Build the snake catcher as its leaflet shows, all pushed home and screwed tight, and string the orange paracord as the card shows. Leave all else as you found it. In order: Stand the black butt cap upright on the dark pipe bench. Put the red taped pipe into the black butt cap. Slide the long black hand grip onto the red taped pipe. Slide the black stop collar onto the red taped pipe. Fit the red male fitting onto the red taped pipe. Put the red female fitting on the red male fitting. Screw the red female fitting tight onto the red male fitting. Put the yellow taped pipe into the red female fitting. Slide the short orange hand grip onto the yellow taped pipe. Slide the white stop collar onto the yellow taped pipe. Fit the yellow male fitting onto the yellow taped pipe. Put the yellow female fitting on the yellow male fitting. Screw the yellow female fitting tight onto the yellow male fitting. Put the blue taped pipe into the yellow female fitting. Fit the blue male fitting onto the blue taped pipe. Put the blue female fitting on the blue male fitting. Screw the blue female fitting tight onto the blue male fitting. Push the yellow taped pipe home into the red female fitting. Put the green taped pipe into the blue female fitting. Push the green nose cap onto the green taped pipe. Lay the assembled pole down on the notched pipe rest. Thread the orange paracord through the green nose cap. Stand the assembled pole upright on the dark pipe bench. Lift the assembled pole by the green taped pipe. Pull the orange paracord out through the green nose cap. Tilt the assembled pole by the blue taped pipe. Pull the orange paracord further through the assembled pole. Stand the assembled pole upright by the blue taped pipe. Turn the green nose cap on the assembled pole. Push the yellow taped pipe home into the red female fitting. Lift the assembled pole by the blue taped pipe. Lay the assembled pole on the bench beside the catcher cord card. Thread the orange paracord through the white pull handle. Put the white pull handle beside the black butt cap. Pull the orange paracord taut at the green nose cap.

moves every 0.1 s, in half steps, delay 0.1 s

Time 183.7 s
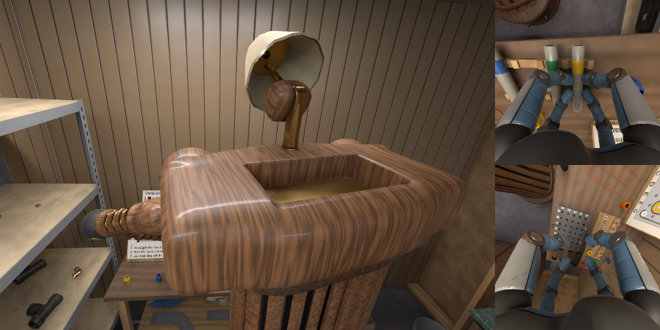C523 R562682518500600500540500592050t500465679i535500679m500535679r465500679e663626493 L421774488500600500433500426034t500527678i526499678m501474678r474501678e375637421

Lt500501501i503500501m500498501r498499501
Lt500499500i501500500r501500500
Li498500499
hold
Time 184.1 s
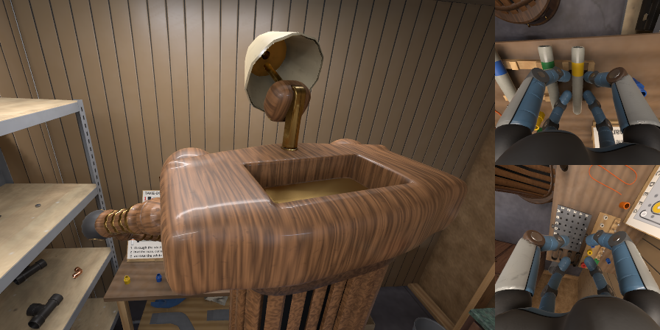C523 R562682518500600500540500592050t500465679i535500679m500535679r465500679e663626493 L421775488500600500433500426041t500530680i532500680m500469680r469500680e375638421

L499496498m500501499r501500499
hold
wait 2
Lt500494500i494500500m500505500r505500500
L501500497
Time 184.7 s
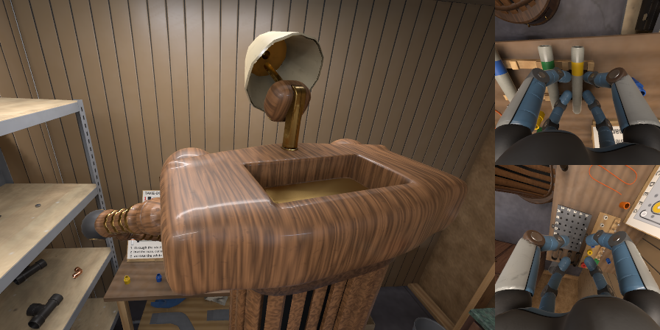C523 R562682518500600500540500592050t500465679i535500679m500535679r465500679e663626493 L421774488500600500433500426039t500529679i530500679m500470679r471500679e375638421

Lt500494500i494500500
Lt500497498i497500498m500503498
Lt500495496i493501495m500507496r506500496
Lt500493496i490501495m500510495r509500495
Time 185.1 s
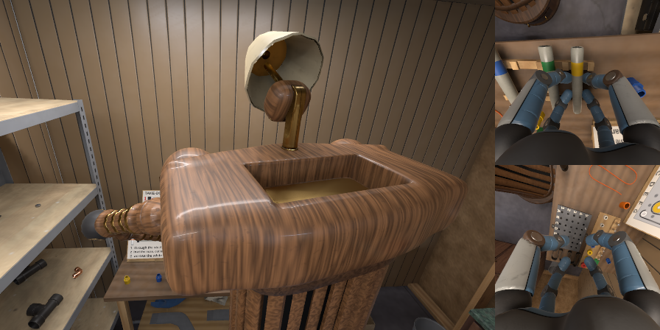C523 R562682518500600500540500592050t500465679i535500679m500535679r465500679e663626493 L421774488500600500433500426033t500525680i527499680m500473679r474500679e375638421

Lm499509496
Lm499508497r507499497
Li492502496
Li492503496r507498497
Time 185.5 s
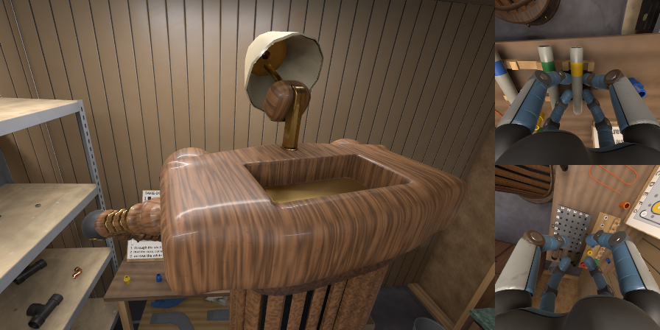C523 R562682518500600500540500592050t500465679i535500679m500535679r465500679e663626493 L421774488500600500433500426030t500524679i526499679m501474678r475501678e375638421

hold
hold
L499480498
L499456498e488470503
L501428497e479450503
